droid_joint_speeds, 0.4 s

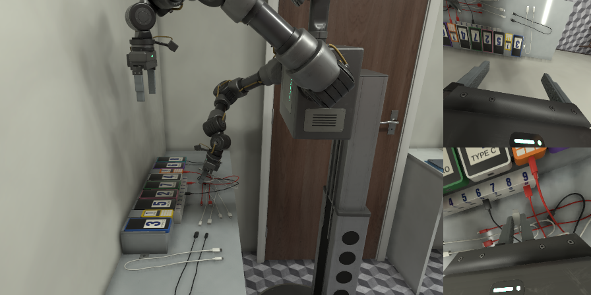R joints 64 33 -111 107 -47 -54 -30, 469 -212 865, 44 0 -90, 0 -100 0, 15. L joints 133 12 -126 81 -74 45 151, 572 183 1339, 0 0 -100, 0 100 0, 110. Torso joints 897. Base. Camera 299 1087 1502, 5 -94 -34, -100 -6 0

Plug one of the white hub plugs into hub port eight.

[-0.03, -0.03, -0.12, -0.31, 0.60, 0.14, -0.60, 1.00, 0.00, 0.00, 0.00, 0.00, 0.00, 0.00, 0.00, 0.00, 0.000, 0.000, 0.000, 0.000]
